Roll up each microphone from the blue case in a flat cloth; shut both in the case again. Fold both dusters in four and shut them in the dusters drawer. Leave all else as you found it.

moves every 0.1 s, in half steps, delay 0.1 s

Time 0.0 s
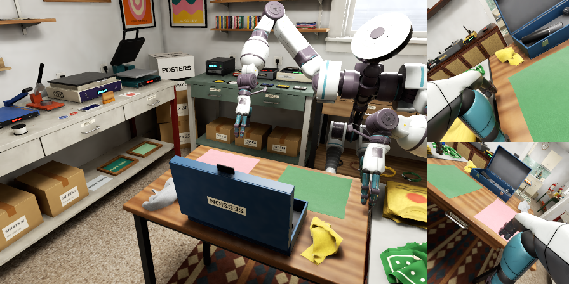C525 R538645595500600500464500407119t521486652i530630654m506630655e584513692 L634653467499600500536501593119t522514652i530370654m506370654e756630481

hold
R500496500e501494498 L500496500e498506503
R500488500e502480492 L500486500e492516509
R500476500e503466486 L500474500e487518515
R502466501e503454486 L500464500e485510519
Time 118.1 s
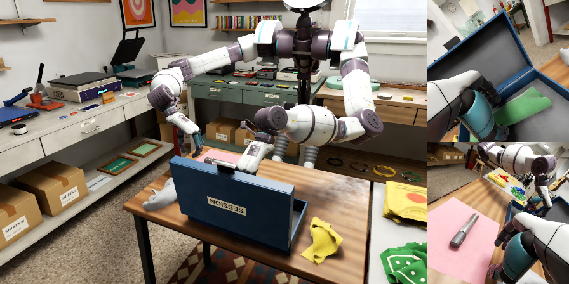C525 R474638521500600500585500447044t521526653i530590655m506590654e455578643 L525638448498600496555505584050t522478653i530407655m506407655e645612514

R492514497500496500500 L496494549507534496500t500502500i501500500m501500500
R492516497500496500500 L493498548505538497500t500496500i500504500m500502500
R494516497500496500500 L489498548504538498500t500499500i500501500m500501500
R494514497500496500500 L488500547502538499500
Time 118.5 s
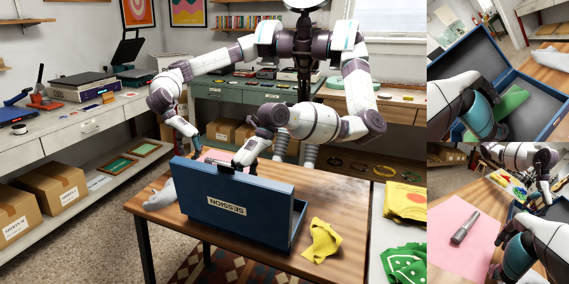C525 R473641521500600500586500449044t521526653i530590655m506590654e456579641 L524637457500600499573501568046t522476653i530410655m506409654e648612513

R494516497500496500500 L487502545503538501500t499499500
R495516498 L488504542503540501500
R496518497500498500500 L488504542503538501500
R497516499500498500500 L488502542500538500500t500499500
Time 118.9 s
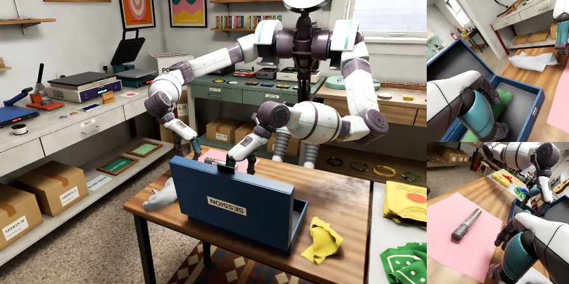C525 R472645520500600500587500451044t521526653i530590655m506590654e457581640 L521638467500600499589500546045t521475653i530410655m506410654e650612513

R497516499 L487502545500538500500
R495516498500498500500 L487502545503540501500
R495516498500498500500 L487502545503538501500e495492496
R496516497500498500500 L488502542503538501500
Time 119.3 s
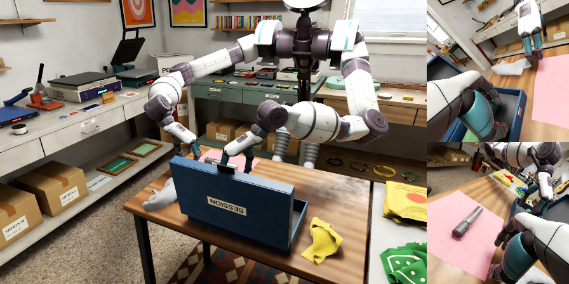C525 R471648520500600500588500452044t521526653i530590655m506590654e457582638 L519638475500600499598500521045t521475653i530410655m506410654e650612513

R497516499500498500500 L488502542502538499500
R497516499500498500500 L486502543502538499500
R496516497500498500500 L486504543502538499500
R496516497 L488512542503538501500
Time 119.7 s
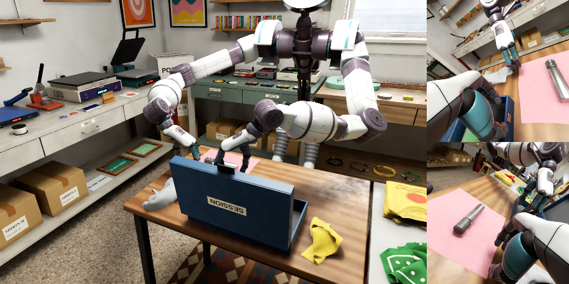C525 R470651520500600500588500453044t521526653i530590655m506590654e458584637 L516638484500600499600500495045t521475653i530410655m506410654e648610512

R497518499 L489518540503538501500
R498518501 L492528536500538500500
R500518500 L492536533500536500500
R500516500 L495548530502530499500
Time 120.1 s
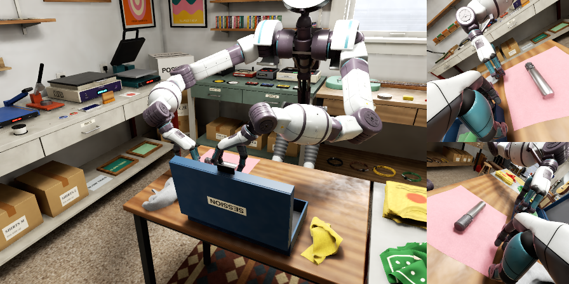C525 R470655519500600500589500454044t521526653i530590655m506590654e459585637 L514643492500600499595500469045t521475653i530410655m506410654e644611513

R500516500e501500497 L496556522502524499500
R500516500e499498498 L497558513500516500500
R500514500 L497554508500508500500
R500510500 L500544504
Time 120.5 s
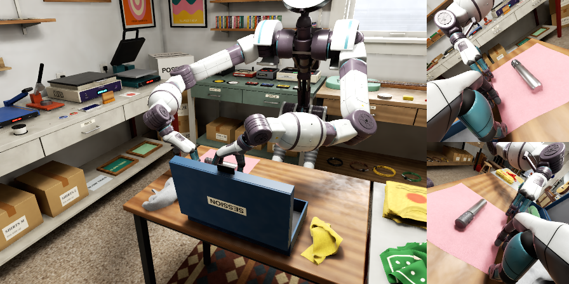C525 R470658519500600500589500454044t521526653i530590655m506590654e459586636 L513653496500600499589500455045t521475653i530410655m506410654e641613516

R500504500 L499528503
L500512500500500500500
hold
hold
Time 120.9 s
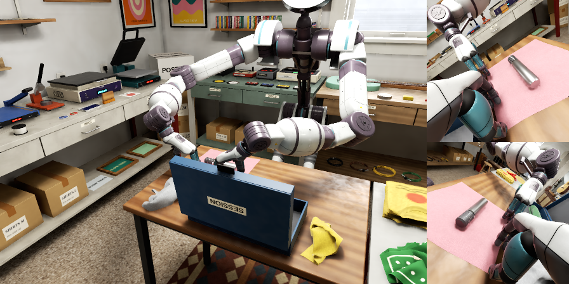C525 R470659519500600500589500454044t521526653i530590655m506590654e459586636 L513659496500600500589500455044t521475653i530410655m506410654e640616517

R500502500
R504508498500498500500 L499506498
R507512496 L498512501500502500500
R507512496 L498514501
R502508499 L500510500
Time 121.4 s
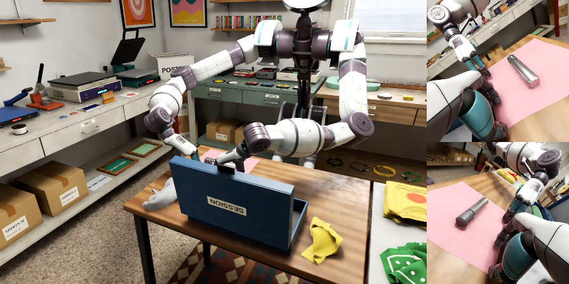C525 R471660519500600500589500455044t521526653i530590655m506590654e459587635 L513660496500600500589500454044t521475653i530410655m506410654e640616518

R500506500
R500506500 L500506500
R500506500
R500506500
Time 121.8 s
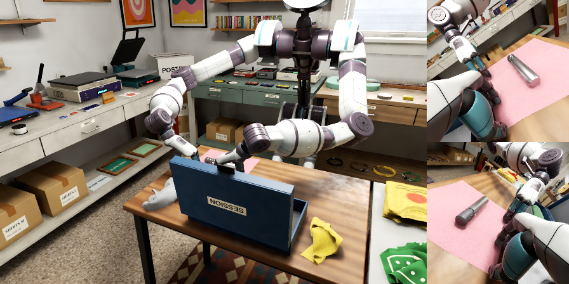C525 R471662519500600500589500455044t521526653i530590655m506590654e460588635 L513660496500600500589500454044t521475653i530410654m506410654e639616518

R500508500
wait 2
Rt500503500i500497500m500497500 L500508500t500496500i500503500m500503500
R502508499t500505500i500495500m500495500 L498508501t500495500i500504500m500505500
R505508497 L495508503i500505500
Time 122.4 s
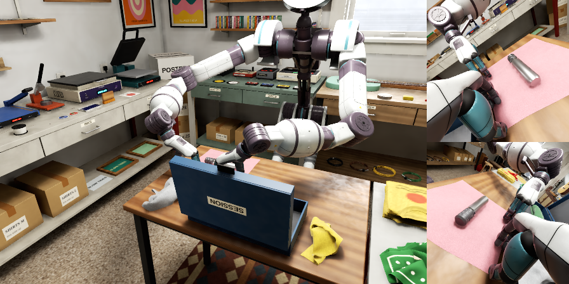C525 R471662519500600500589500454044t521526653i530590655m506590654e460588635 L513660496500600500589500454044t521475653i530410654m506411654e639616518

R505508497t500504500i500494500m500495500 L494508501t501494500i500505500m500505500
R505508497t500504500i500495500m500495500 L494508501i500505500m500505500
R504508498i500495500m500495500 L494508501t500494500i500505500m500505500
R504508498t500504500i500494500m500495500 L495508503t500494500i500505500m500505500
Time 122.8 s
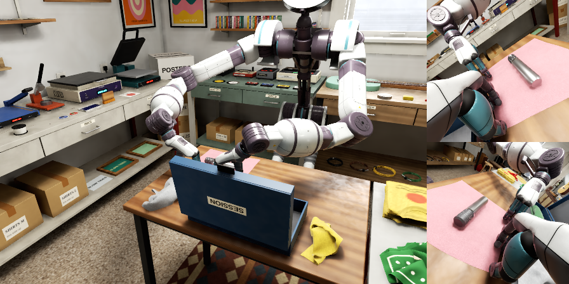C525 R472662518500600500589500455033t521530653i530584655m506583654e460588635 L512660497500600500589500454034t521470654i530415655m506417654e638616518

R503508496t500504500i500494500m500495500 L495508503t500494500i500506500m500505500
R504508495501500502500t500504500i500494500m500495500 L493508504t500493499i500506499m500505500
R504508498t500504500i500493499m500495500 L492508502t500493499i500507499m500505500
R504508498t500505500i500493499m500495500 L492508502i500506500m500505500
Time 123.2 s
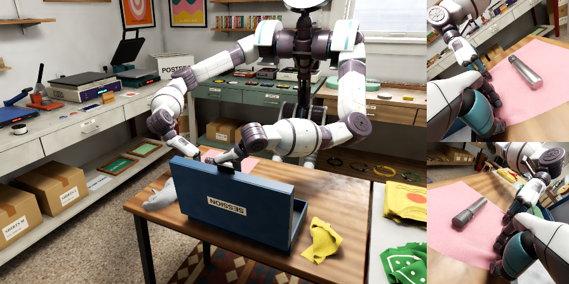C525 R473662518500600500589500454023t521534653i530578655m506577654e460588634 L511660498500600500589500454023t521466654i530420655m506424654e638616518

R504508498t500505500i500494500m500495500 L492508502t500494500m500505500
R504508498t500505500i500494500m500495500 L495508503t500495500i500505500m500505500
R504508498t500505500i500494500m500495500 L495508503t500496500i500505500m500505500
R504510498t500505500i500493499m500495500 L494508501t500494500i500506500m500505500
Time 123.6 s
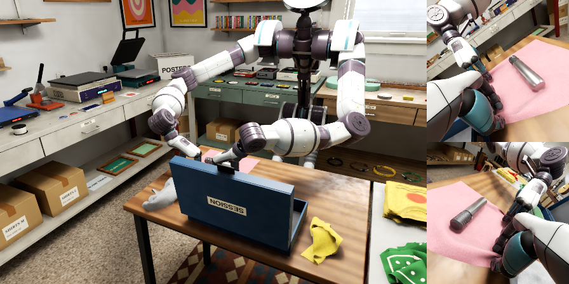C525 R475662517500600500589500454011t521540653i530572655m506570655e460589634 L509660498500600500589500454012t521460654i530426655m506430655e636616519

R504510498t500505500i500493499m500495500 L494508501t500494500i500506500m500505500
R502508499t500505500i500493500m500495500 L496508500t500493500i500507500m500505500
Rt500506500i500494500m500495500 Lt500493499i500507499m500505500
Rt500507500i500495499 L498510501t500492499i500507498
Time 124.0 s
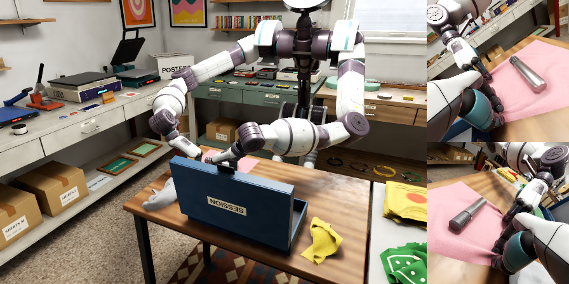C525 R475662517499600500589500454000t521544654i530565655m506564655e460589634 L508660499500600500589500454000t521455654i530433656m506436655e635616519

Rt500508500 Lt500493499i500505499
Rt500507498i499495498m500498499 Lt500492499
Rt501515495i499491497m500496498 L499508498t501493498m500502499
Rt503523492i499486495m500494497 Lt502486495i499508497m500504498
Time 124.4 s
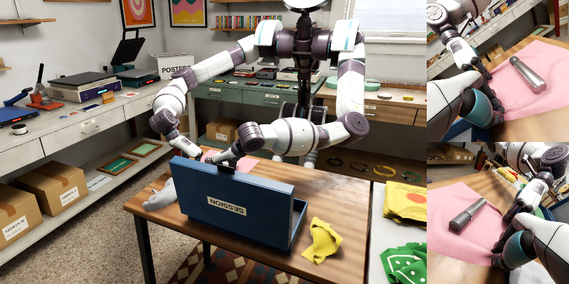C525 R476661517499600500589501454000t521545655i530563655m506561655e460588634 L508660499500600500589500454000t521452654i530437655m506439655e635616519

Rt503526491i499485494 Lt503479492i499513495m501506496
Lt503479492i499513494m501506496
Rm501496498
hold
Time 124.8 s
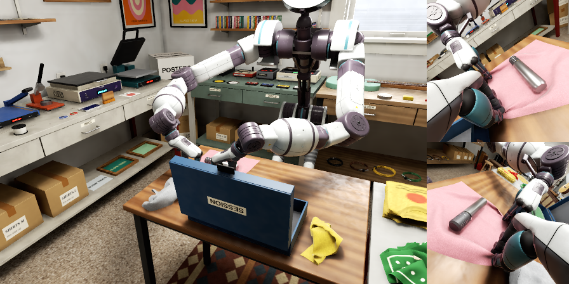C525 R475661517499600500589501454000t521546654i531562655m505558653e460588634 L508660499500600500589500454000t520448653i531438655m506441653e635616519

Lm500505498
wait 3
R500506500 L500504500
R501500502499500498500 L501500502
R505492504 L504490507498498501500
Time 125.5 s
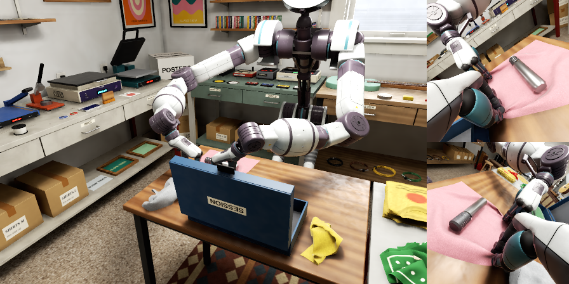C525 R475661517499600500589501454000t521546654i531562655m506558654e460588634 L508660499500600500589500454000t520448653i531437655m506442654e635616519

R507482510497500499500 L506480511
R508472516494500501500 L509472518495500503500t503481493
R511468521490500503500 L511470521493500504500
R513470525488500504500 L513472525489500506500
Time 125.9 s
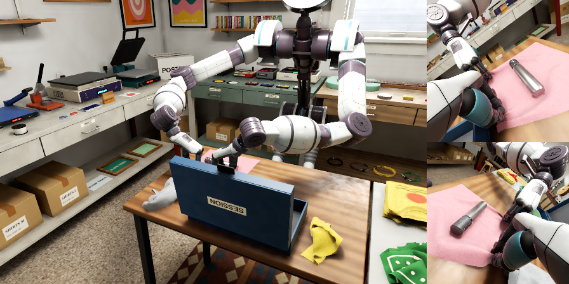C525 R477657519499600497589500454000t521546654i531562655m506558654e459587637 L510656501499600497589500454000t520448653i531437655m506441654e638616518

R514474527489500506500 L513472525489500506500
R514476527489500506500 L515476528489500506500
R514476527488500506500 L516478530489500506500t501501500i499499500m500494501
R516478530487500505500 L517480529488500506500
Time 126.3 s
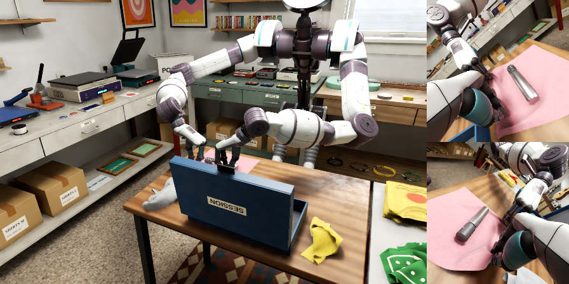C525 R479652524495599490589500454000t521546654i531562655m506558654e457585647 L512651506495599489589500455000t520448653i531437655m506441654e644617518

R517482532488500506500 L514480531488500506500
R517484534488500506500e492478554 L517482532488500506500t501497499i500503499m500499500
R517486534488498506500e492476554 L517486534488500508500
R516490535487498505500 L518488536488502508500
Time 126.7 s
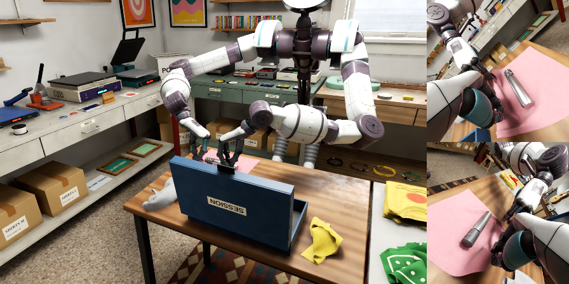C525 R482648530490598480589500454000t521546654i531562655m506558654e455581658 L515647512490598480589500455000t520449653i530435655m506436654e650619518

R518492536487500505500 L518494536488500506500
R518492536485500506500 L517492534486500507500i500502499
R519496537486500507500 L519496537486500507500
R519504537484500508500 L519502537484500508500
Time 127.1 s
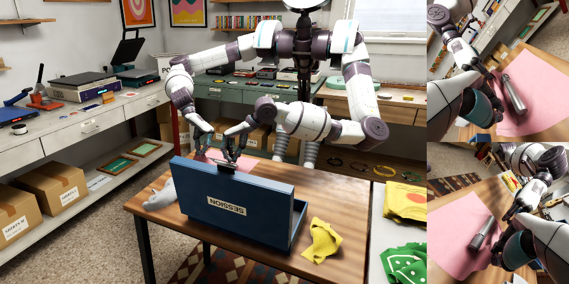C525 R486646536486595471589499455000t521546654i531562655m506558654e454577669 L518645519485595472589501455000t520449653i530435655m506436654e656622519

R518506536484500508500 L518506536484500508500
R518512536482500509500 L518512536481500507500
R518514536480500510500 L518514536481500507500
R518518536480500510500 L518518536480500510500
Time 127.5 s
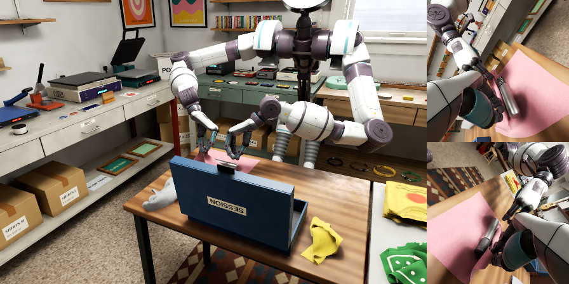C525 R489647543480590460589500454000t521546654i531562655m506558654e454574680 L522646525480590460589500455000t520449653i531435655m506436654e662626522

R517520534480498510500 L517520534480500510500
R516524530480498510500 L517524532480500510500
R515528528480500510500 L515526528480502510500
R512530528482500509500 L514532527480502510500
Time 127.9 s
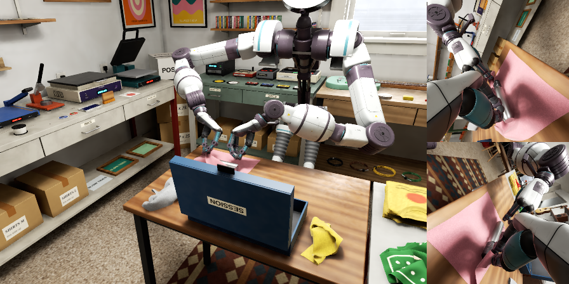C525 R492651549474582449589500455000t521546654i531563655m506558654e455571689 L525650532474582449589500455000t520449653i531435655m506436654e669631527

R513532525482500509500 L513532525480500510500
R508532520482500509500 L510530520482500509500
R508530516484500508500 L508528516486500507500
R507520510489498506500 L506522511489500506500i500502499
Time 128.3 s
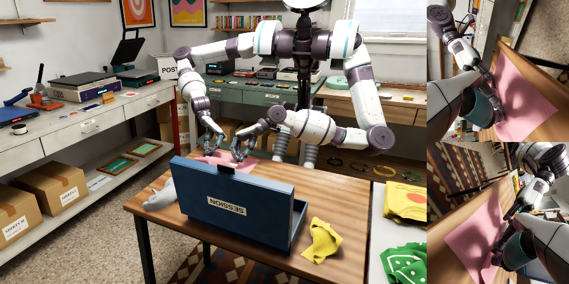C525 R494657553469573439589500454000t521546654i531563655m506558653e457570695 L527655536469573439589500454000t520449653i531435655m506436654e675637534

R505514506493498504500 L504514507493500504500
R504506503
hold
L500502500
